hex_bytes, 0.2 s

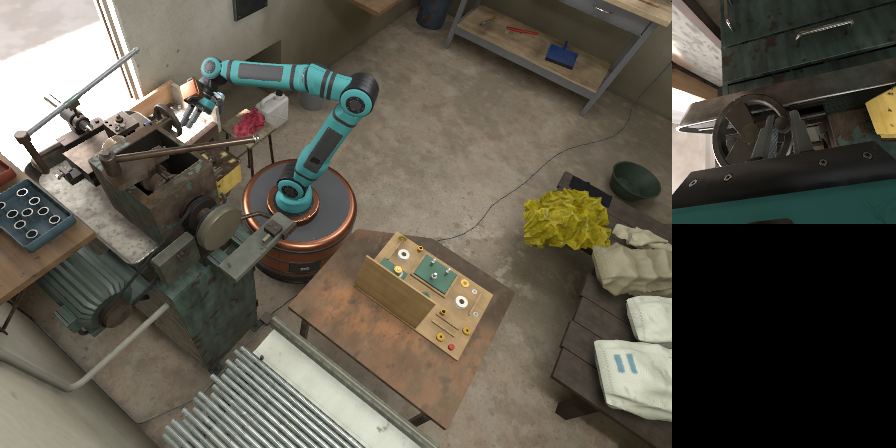R -429 1102 1168, -46 64 -62, 81 1 -59, 19. Base. Camera 2077, 10 82 56, 99 -13 0

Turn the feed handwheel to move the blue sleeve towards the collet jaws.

9366C890B8057FE7FADB2800804802
